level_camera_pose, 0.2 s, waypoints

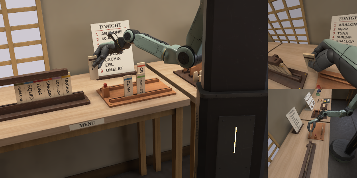R -231 578 1773, -64 74 -21, -36 -5 93, 3, tips 20 43 148, 27 65 150, 6 65 150, -16 60 146. Camera 757, -2 38 92, 100 4 0
R442645693436574479464495593003t500500500i500500500m500500500r500500500

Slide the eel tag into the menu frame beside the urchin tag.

R432645684436574479463495593000t502519493i499488495m500493497
